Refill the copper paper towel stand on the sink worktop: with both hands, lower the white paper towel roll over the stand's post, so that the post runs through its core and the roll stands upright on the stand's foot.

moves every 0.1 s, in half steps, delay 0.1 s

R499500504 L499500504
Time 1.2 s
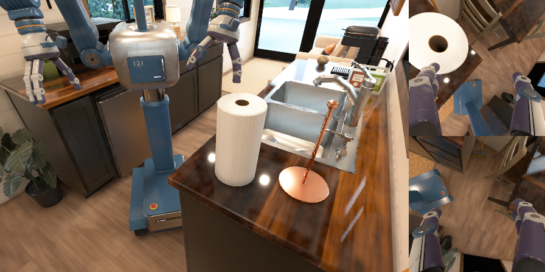C535 R395566398517596479483482403126t500425646i512574647m488574647e369492494 L504558412475588460406469490126t500575645i512426647m488426647e502492519

R499492504 L501492504
R499478504e514496450 L501478504e502496447
R499462504e514478450 L499462504e502478447
R497450503e514470452 L499450504e500468448
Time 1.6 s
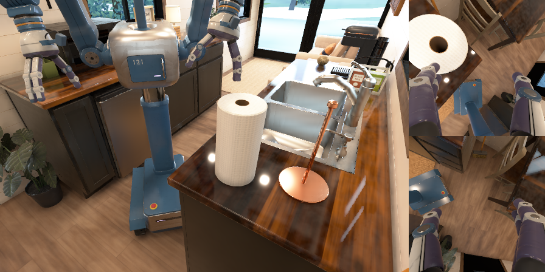C535 R396562398517596480483482403126t500425646i512574647m488574647e369488494 L504553412475588460406469489126t500575645i512426647m488426647e502489520

R497446505e514472452 L500446506e500470448
R499448504e514472452 L500450506e502472447
R499454504e516472451 L499456504e502472447
R499458504e514472450 L499460504e502472447
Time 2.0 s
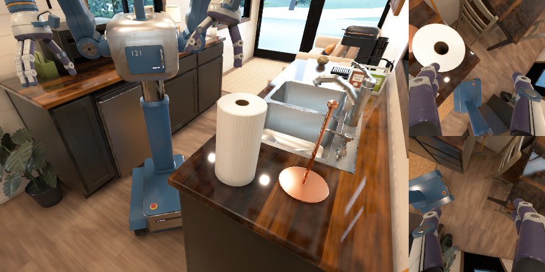C535 R395552398517597480483483403126t500425646i512574647m488574647e369479494 L504543412475588460406469489126t500575645i512426647m488426647e502479520

R499470504e513476448 L499470504e504476446
hold
R497496505
hold
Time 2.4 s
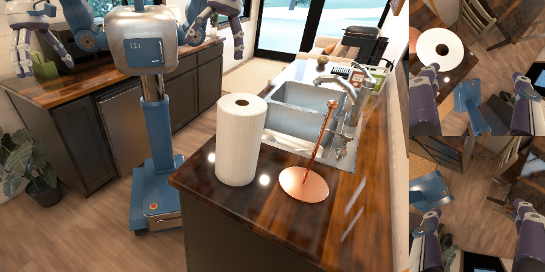C535 R395548398517596480483482403126t500425646i512574647m488574647e369474494 L504540412475588460406469489126t500575645i512426647m488426647e502474520

hold
hold
R520508502503496489500t500507500i500492500m500492500 L521508506497510505500
R541524498509494476500t500507502i500498501m500498501 L544520507497522511500
R563546493515490466500t500511503i500492502m500492502 L571532505494530514500
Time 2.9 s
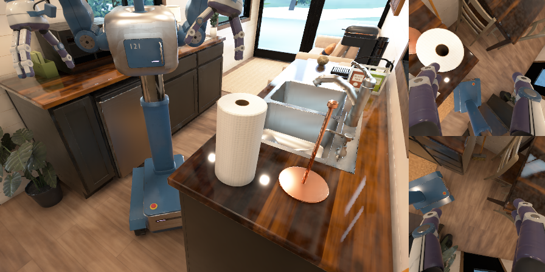C535 R398550398523596481484485402123t500429646i512569647m488569647e369475491 L506541412471587461406466495126t500575645i512426647m488426647e510477519

R580556487517488461500t500502499i500497499m500497499 L590536501490534514500
R586562488519488460500i500498499m500498499 L597540503487536512500
R586562492518488463500t500499498i500499499m500499499 L597540507484536509500
R582560495516488464500t500502499i500498499m500498499 L590540514483534505500
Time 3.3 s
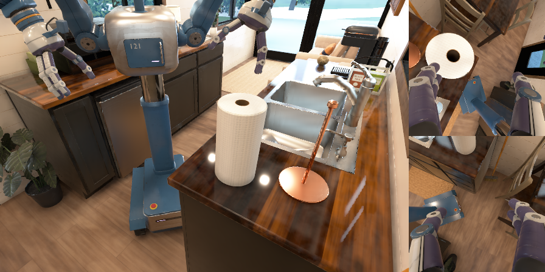C535 R416561395548587497490501400115t500433646i512566647m488566647e373481476 L524549412452580464412457522126t500575645i512426647m488426647e531489515

R585562496514488464500t500506502i500495501m500495501 L586544521483532505500
R585564496513490467500t500517503i500487502m500487502 L578552522482530503500
R589566495511490467500t500502500i500498500m500498500 L571560520482530503500
R587564496509492468500t500506501i500495501m500495501 L558566517483528505500
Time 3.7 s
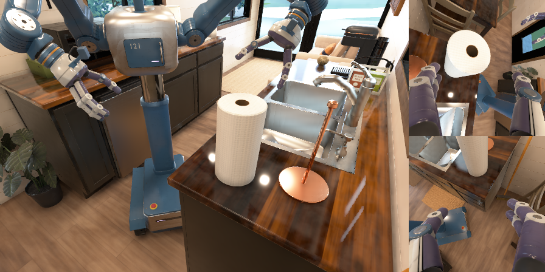C535 R435574394568573510500513401097t500443648i512558648m488558648e382491461 L542559414440573467423459549126t500575645i512426647m488426647e543503510

R587568498509492468500t500491497i500506498m500506498 L547572517483528505500
R586564500507492468500 L534574515482524503500
R587564504504494467500t500494498 L523578514480522504500
R588566506504496465500 L516584512478520505500
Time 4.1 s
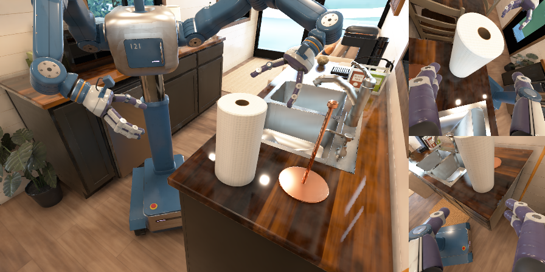C535 R454588392582555518510517402107t500437646i512562647m488562647e393508449 L552576416430565471437464569126t500575645i512426647m488426647e548516502

R588564506502498466500i500501500m500501500 L510588505478518505500
R586564507501500464500 L503592501478516505500
R585562509501500464500 L500592500478512503500
R574556510502502466500 L498580501479508500500
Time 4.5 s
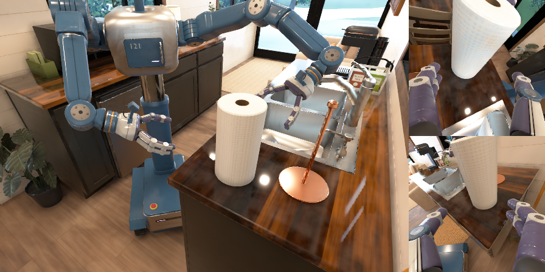C535 R473601391592533520516516402110t500436645i512563646m488563646e402529442 L554596415423557471450474583126t500575645i512426647m488426647e549530492

R563548514501504468500 L497566503480508498500
R547536517500504475500 L498548507484506497500
R533526517500504481500 L499530509489502497500
R517514515501504489500 L499514509
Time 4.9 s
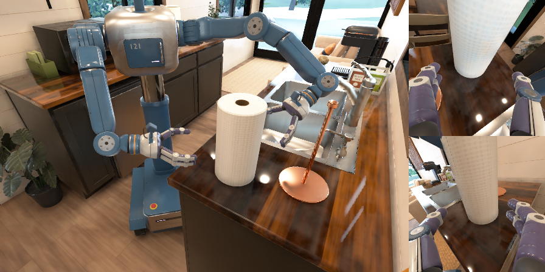C535 R486610392597513518517513402110t500436645i512563647m488563647e407546440 L554610413422554469455486588126t500575645i512426647m488426647e549540487

hold
hold
hold
L497494511
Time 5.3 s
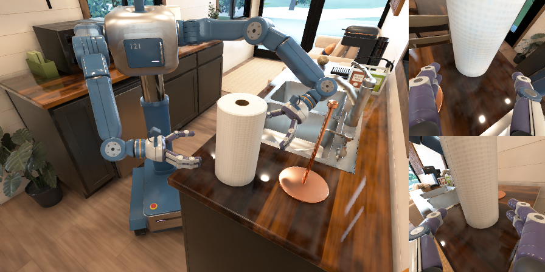C535 R487611392598510517516512402110t500436645i512563647m488563647e407547440 L554611413422553468455487589126t500575645i512426647m488426647e549541487

hold
R498498513 L498494513
hold
hold
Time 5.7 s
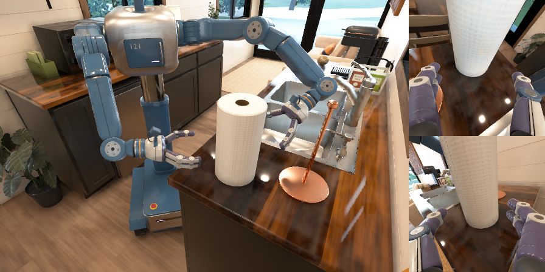C535 R487611392598511517515512402110t500436645i512563647m488563647e408547440 L554611413422554468455487589126t500575645i512426647m488426647e549540487

hold
R511498513502498499500t500512500i500488500m500488500 L484494503499500498500t500488500i500512500m500512500
R526500517t500513500 L473496494499504498500
R540504521503498501500i500488500m500488500 L462496485501506497500t500489500i500511500m500511500
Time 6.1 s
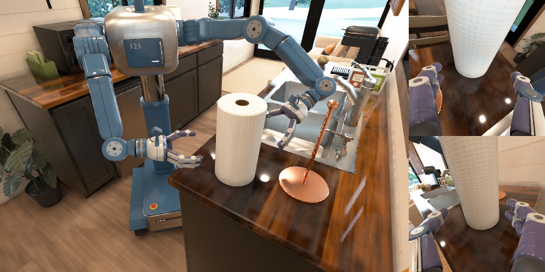C535 R490612393598510518516512402093t500445645i512555647m488555647e409548441 L551611411421554470457488590113t500566646i512436647m488436647e547540486

R550504524t500505500i500488500m500488500 L452498480502506499500t500493499i500510499m500510499
R550504526504498501500t500503500i500488500m500488500 L448498481500504500500t500494500i500504500m500504500
R547502529t500504500i500495500m500495500 L450498486500504500500t500494500i500504500m500504500
R534502529t500507500i500495500m500495500 L458496492t500502500
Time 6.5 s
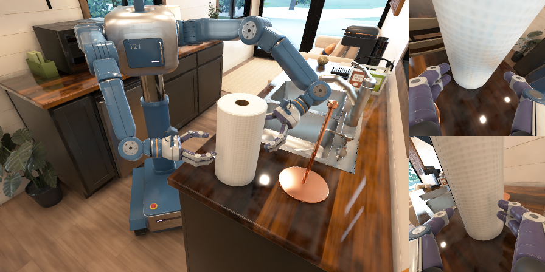C535 R502612394598510519518513402075t500450645i512543647m488543647e414554443 L542612405420554474462488592098t500558646i512443647m488443647e543539480

R525504528t500509500 L465498496500500500500t500501501i500506501m500506501
R514504525t500499500i500497500m500497500 L475496501t500498500i500500499m500503500
R506506527504498501500t500500501i500495500m500495500 L483498505502500499500t500497500i500501500
Rt500501500 Lt500495500i500507501m500501500
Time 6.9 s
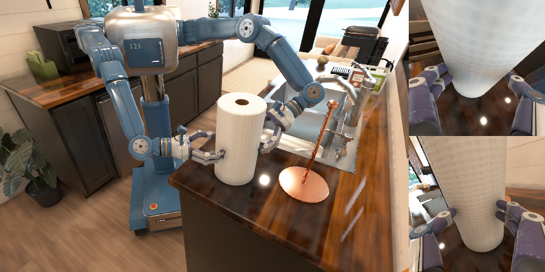C535 R507611394598510519517512402072t500452645i512541646m488542646e416557444 L537612403420554474462488592101t500560646i512438645m488446647e541537479

R496512535t500503500i500497500m500496500 L490496507t500494500i500512502m500503500
R494508535t500504500m500497500 L488490510t500494501
R491502538 L487484512499500498500
R482492543505498503500 L479476519
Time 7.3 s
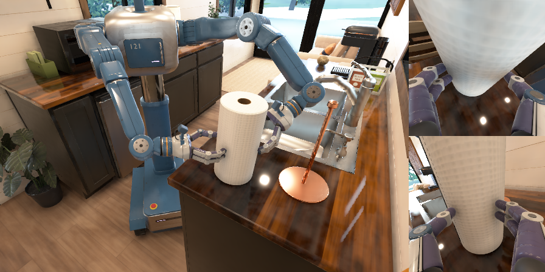C535 R507609394598509519517511402071t500453645i512541646m488541646e416555444 L536610403420555474462488592099t500559645i512439645m488447647e541535480

R471484549 L467474527
R459488557504498501500 L451478538
R449498564504498501500 L441484546
R445504565 L438492549
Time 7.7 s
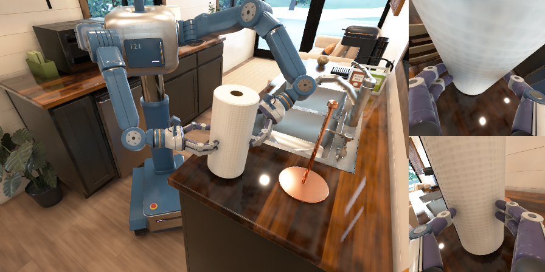C535 R498606401598510518517511402070t500454645i512541646m488541646e416540446 L527607409420555474462488592098t500558646i512440645m488448647e543524486

R447504559503498501500 L439498546
R456504547t500501500i500495500m500496500 L446504542
R465510542 L455510537
R475514535 L467514529
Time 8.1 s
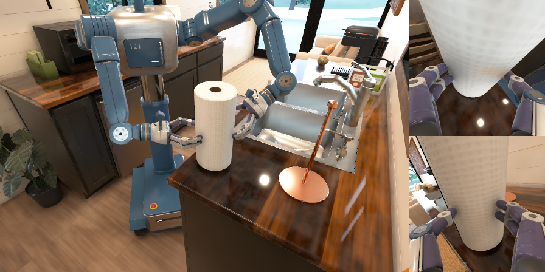C535 R487608409598510518516512402069t500455645i512541646m488540646e414533446 L516608417420555475463489592097t500558646i512441646m488448647e544518492

R485518526 L476516522
R493516519 L484516516
R500512515 L492512509
L496506508
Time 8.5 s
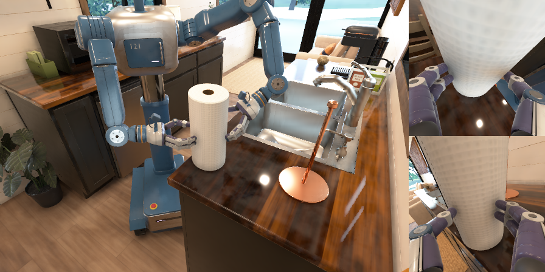C535 R484612412598510518517512402068t500454645i512540646m488540646e413535445 L513611420420555475463488592096t500558646i512442646m488448647e544518492

hold
hold
hold
R489498506i500498500m500499500 L516498512t500497500i500505501
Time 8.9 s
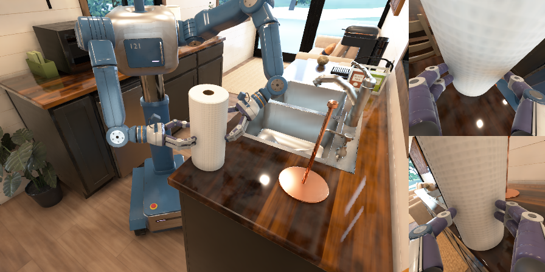C535 R484612412598510518517512402068t500454645i512540646m488539646e413535445 L513612420420555475463489592096t500558646i512442646m488448647e544518492

R473498502t500501500i500499500 L538498522t500499500i500502500
R451492499t500498500i500505500m500505500 L548498527t500502500i500496500m500499500
R436488495t500485500i500517500m500517500 L546496525t500514500i500486500m500485500
R433484494t500484500i500520500m500521500 L529496518t500517500i500485501m500482501
